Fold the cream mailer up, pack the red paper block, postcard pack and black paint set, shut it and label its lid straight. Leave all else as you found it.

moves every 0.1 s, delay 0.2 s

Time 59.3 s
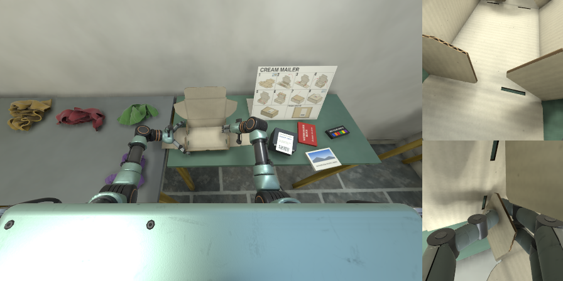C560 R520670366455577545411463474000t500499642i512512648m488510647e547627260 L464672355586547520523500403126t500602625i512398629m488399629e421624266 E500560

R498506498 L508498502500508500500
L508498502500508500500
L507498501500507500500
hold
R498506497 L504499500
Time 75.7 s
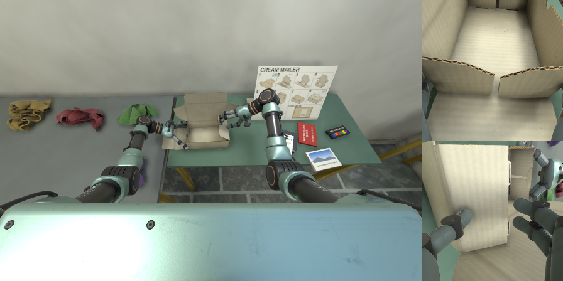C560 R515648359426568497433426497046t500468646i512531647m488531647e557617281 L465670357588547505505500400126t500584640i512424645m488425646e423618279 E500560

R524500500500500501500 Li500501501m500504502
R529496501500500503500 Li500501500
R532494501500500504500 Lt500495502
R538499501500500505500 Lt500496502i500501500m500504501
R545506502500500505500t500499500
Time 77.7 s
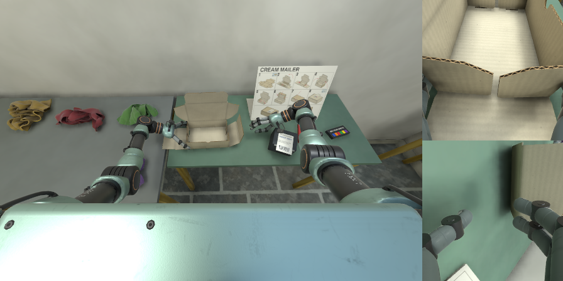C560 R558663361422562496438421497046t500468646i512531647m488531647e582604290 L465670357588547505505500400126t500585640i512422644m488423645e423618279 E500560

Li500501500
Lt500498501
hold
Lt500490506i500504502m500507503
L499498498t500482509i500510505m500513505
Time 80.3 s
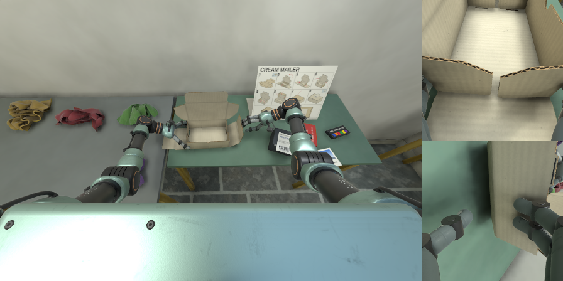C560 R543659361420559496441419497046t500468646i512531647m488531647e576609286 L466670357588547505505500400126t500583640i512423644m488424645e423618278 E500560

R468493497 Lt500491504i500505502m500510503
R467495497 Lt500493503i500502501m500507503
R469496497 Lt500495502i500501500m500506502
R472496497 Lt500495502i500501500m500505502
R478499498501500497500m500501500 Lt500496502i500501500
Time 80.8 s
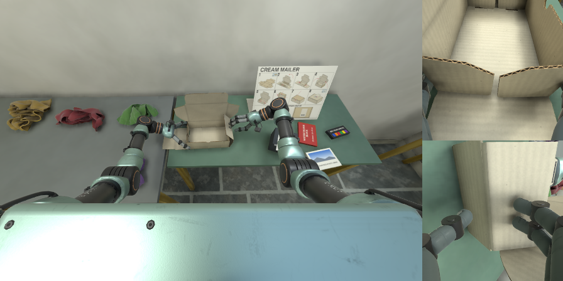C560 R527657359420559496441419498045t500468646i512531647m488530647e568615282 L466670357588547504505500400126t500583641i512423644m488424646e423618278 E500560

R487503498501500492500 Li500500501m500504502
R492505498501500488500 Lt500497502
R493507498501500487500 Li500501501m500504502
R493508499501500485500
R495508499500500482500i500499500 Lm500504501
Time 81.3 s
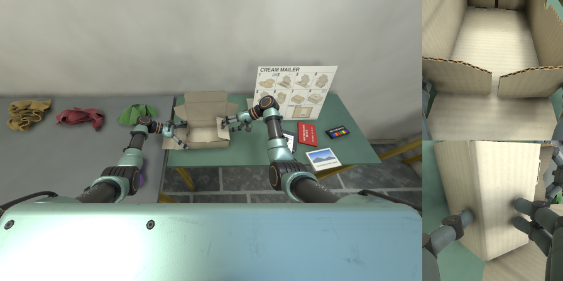C560 R519658359428570497430428497046t500469645i512532647m488531647e559617281 L465670357588547505505500400126t500585640i512419643m488423645e423618278 E500560

R496508498500500481500
R496510498501500482500 Li500502501
R496511498501500485500
R497511498501500488500 Lt500494503i500505502m500506503
R499508499500500492500 Lt500492504i500507503m500508504
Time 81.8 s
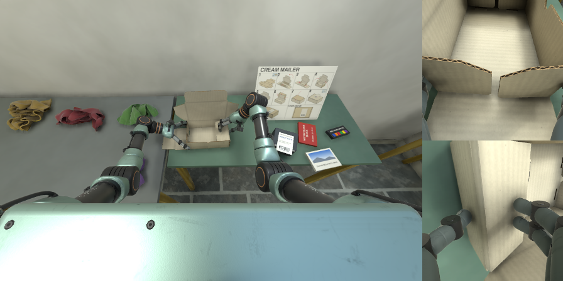C560 R517663359454589498411454496046t500467646i512531647m488531646e548617280 L465670357588547505505500400126t500585640i512420643m488423645e423618278 E500560

Rm500499500 Li500508503m500509504
Li500507503
Lt500494503i500503501m500507502
R500501498 Lt500495503i500501501m500505502
R500504498500499498500t500506499i500495499m500496499 Lt500496502
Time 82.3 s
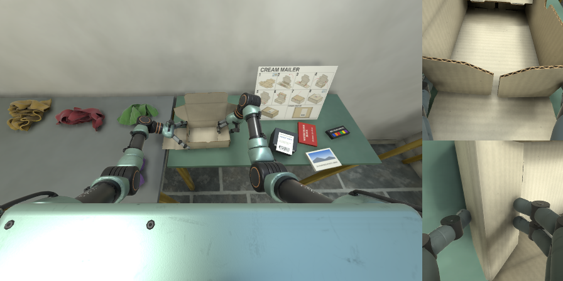C560 R517666359463593499407462497047t500467646i512531647m488531646e543616280 L465670357588547505505500400126t500584641i512423644m488424646e423618278 E500560

R500508499500499495500 Li500501500m500504502
R501510499500499494500t500506499 Lt500496502
R501511499500499495500m500498500 Li500501501m500504502
R502510499500500496500t500505499i500498500m500497500 Li500501501
R502508499501500496500t500505499i500496500m500496500 Lm500504501
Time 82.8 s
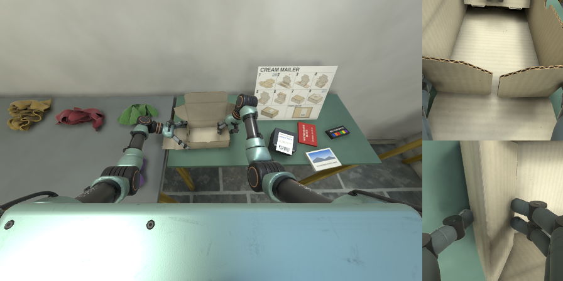C560 R517669359469595498405469495039t500471645i512527646m488528646e541616281 L465670357588547505505500400126t500585640i512421643m488423645e423618279 E500560

R503507498501500495500t500505499i500495500m500495500 Lt500496502
R503505498500500495500t500506499i500494499m500495499
R503504498500500496500t500506499i500494499m500495499 Lm500503501
R503502499500500497500t500507499i500494499m500494499 Lt500495503i500505502m500506503
R503502499500500497500t500506499i500494499m500494499 Lt500492504i500508503m500508503
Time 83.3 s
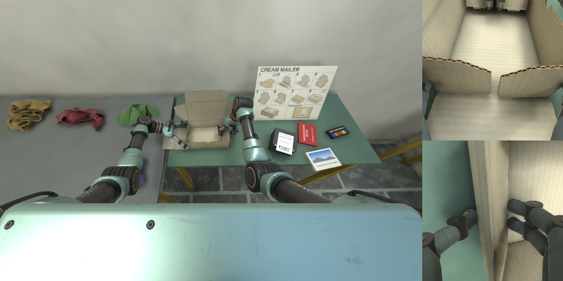C560 R518672359477597499403477495029t500476644i512523645m488523645e539615280 L466670357588547505505500400126t500585640i512419643m488423645e423618279 E500560

Rt500507499i500493499m500494499 Lt500491504i500508503m500509503
R502501499500500499500t500507499i500493499m500493499 Lt500492504i500505502m500507503
Rt500508498i500492498m500492498 Li500505502m500507503
Rt500509498i500491498m500491498 Lt500489505i500508503m500510504
Rt500510497i500490497m500490497 Li500509504m500511504
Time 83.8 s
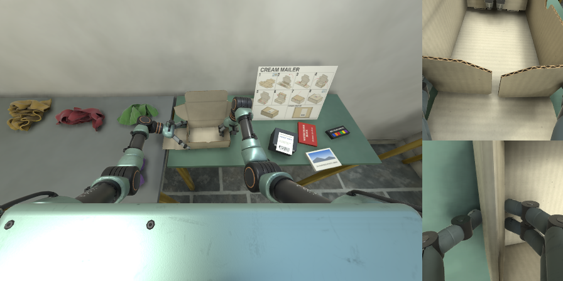C560 R519673359481598499402481495021t500481643i512520645m488520645e538615280 L466670357588547505505500400126t500585640i512421644m488423645e423618279 E500560

Rt500511497i500490497 Lt500490505i500507503m500510504
Rt500512496i500489497m500490497 Lt500492504i500506503m500508503
Rt500512496i500489497m500489497 Lt500493503i500505502
R501500498500500502500t500513496i500488496m500488497 Lt500494503i500504502m500507503
R502500498500500505500t500514495i500488495m500488496 Lt500495503i500503502m500506502
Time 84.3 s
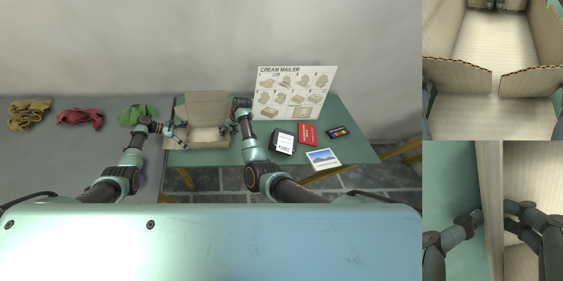C560 R520673359481598499402481496016t500484643i512517645m488517645e538615280 L465670357588547505505500400126t500585640i512421644m488424646e423618278 E500560

R502499499499500508500t500514495i500487495m500487495 Lt500494503i500504502
R502498500499500510500t500514495i500486495m500486495 Lt500494503i500503501m500505502
R502498500500499511500i500485494m500486494 Lt500494503m500504502
R501498499500499511500t500514495i500485494m500485494
R501498499500500511500 Lt500492504i500506503m500508503
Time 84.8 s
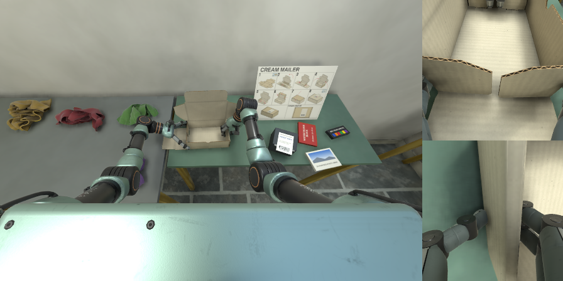C560 R520673359470595498405470496008t500488642i512514645m488514645e542616280 L465670357588547505505500400126t500585640i512420643m488423645e423618278 E500560

R500497499500500508500t500513494i500485493m500486493 Lt500491505i500508504m500510504
R499498499500500504500
Rt500512494i500485492m500485492 Lt500492504i500506503m500509503
Lt500493504i500504502m500506503
Rt500513494i500483491m500484491 Lt500494503i500503501m500505502
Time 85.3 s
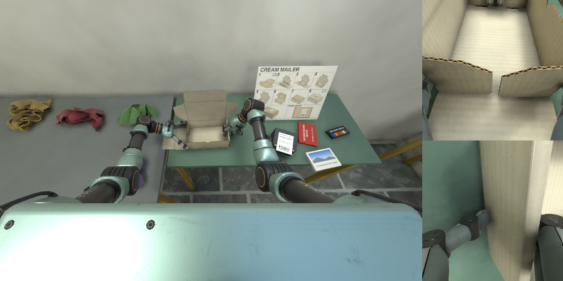C560 R521673359459591498409459496004t500491641i512512645m488512645e548617280 L465670357588547505505500400126t500585640i512421644m488424646e423618278 E500560

R498498499500500499500t500511496i500486493m500486493 Lt500497502i500502501m500502501
R498498499500500497500t500507498i500489495m500490495 L502499499t500500499i500501500m500501500
R498498499501500496500t500504500i500491496m500491496 L501499499t500502499i500499499m500499499
R498498500501500495500t500502500i500492496m500493496 Lt500503498i500497498m500497498
R499499499500500496500t500501501i500493497m500494497 L501499498t500504498i500496498m500496498
Rt500500501i500494497m500495497 L500498498t500507494i500491494m500488492
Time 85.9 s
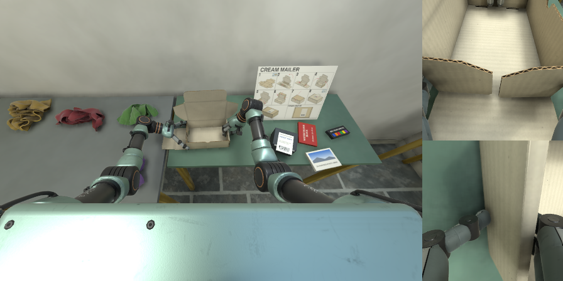C560 R521673359463593498407463496004t500490642i512511645m488511645e546617280 L465670357588547505505500400126t500587639i512420643m488423645e423618278 E500560

Rt500500501i500495497 L495498498t500504496
Rt500502500i500493497m500493497 L489497498t500500499i500495496
L485496498m500497497
Rt500503500i500494498m500494498 L484496498m500499499
L488497498t500498501
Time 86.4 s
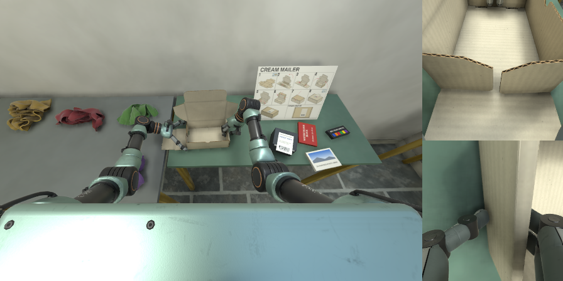C560 R520673359466594498406466496006t500488643i512511645m488512645e545616280 L463670356588547505505500400126t500593634i512412637m488412638e421618278 E500560

hold
Ri500493497m500493497
hold
hold
R500498499 L500499499
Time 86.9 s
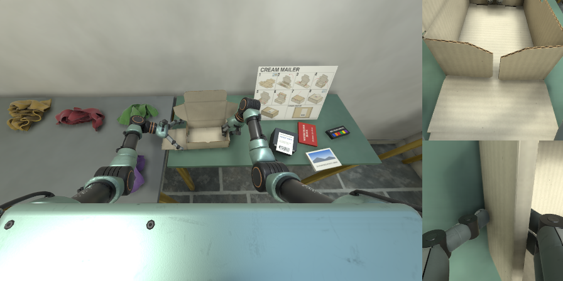C560 R520673359466594498406466496006t500489644i512512646m488512645e545616280 L458669356588547505505500400126t500590636i512411637m488411637e419617278 E500560

L500497495t500496503i500505504m500506504
L500493483500500499500t500490507i500511508m500512508
L501484474500500498500t500490507i500512508m500512508
L505468478501500497500t500489507i500513507m500511507
L514459487501501495500t500490505i500514504m500512504
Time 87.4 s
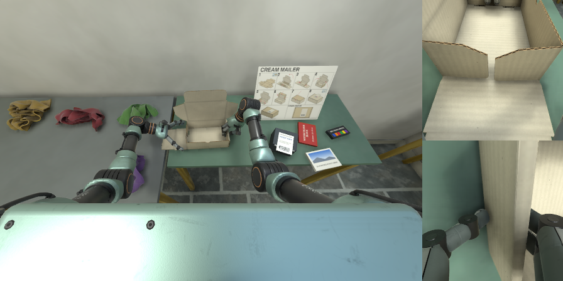C560 R520673359466594498406466496006t500488644i512511645m488512645e545616280 L458668353588547505505500400126t500586638i512415640m488415640e418619274 E500560

L529466496502501493500t500490503i500513502m500513502
L543479502503501492500t500492501i500512501m500512501
L551491505504501491500t500495500i500511500m500511500
L552497505505502491500t500496499i500510499m500511499
L552499504505502491500t500491499i500510499m500510499
